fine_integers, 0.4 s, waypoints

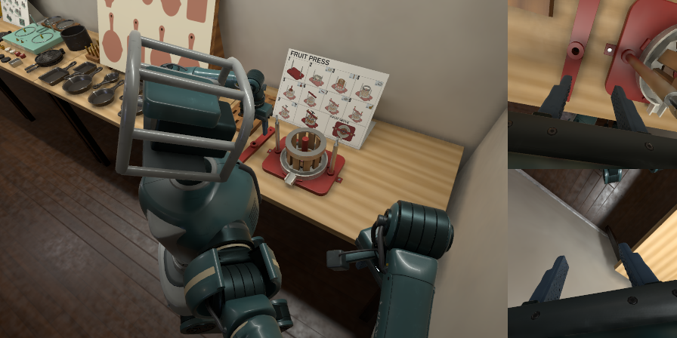R 288 -299 356, 1 1 -100, 0 100 1, 69. L 269 390 140, 0 0 -100, 65 -76 0, 54. Base. Camera 78 -414 896, 12 63 -77, 96 -28 -8
28778,-29911,35632,-55,31356,169,6862,26871,38988,14047,-29466,-10843,51,5422,0,0,0

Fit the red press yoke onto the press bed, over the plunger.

28769,-29900,35654,-56,31352,156,6862,25685,43110,4368,-29981,-9204,49,5422,-6,25,4
